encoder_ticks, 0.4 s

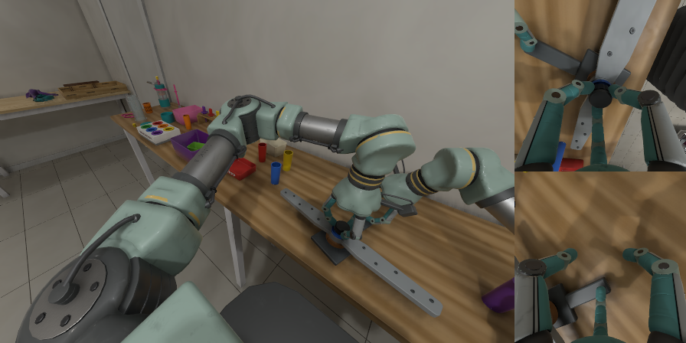R joints 80 15 -67 79 -128 94 -66, 601 40 909, 18 47 -87, 18 -88 -44, 78, tips 0 -46 147, 40 23 147, -41 25 146. L joints 102 25 -90 109 -114 110 -94, 438 68 935, 0 0 -100, -79 -61 0, 27, tips 0 22 146, 21 -6 146, -14 -14 145. Torso joints 264. Base. Camera 91 56 1314, 61 51 -60, 64 -77 0
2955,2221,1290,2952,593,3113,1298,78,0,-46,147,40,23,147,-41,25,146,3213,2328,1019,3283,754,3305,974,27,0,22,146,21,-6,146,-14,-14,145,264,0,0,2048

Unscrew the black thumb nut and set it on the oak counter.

2941,2224,1289,2958,587,3102,1302,95,0,-47,146,40,23,147,-61,44,145,3157,2325,1094,3281,672,3402,1584,12,1,-1,134,-12,0,127,4,12,128,263,0,0,2048
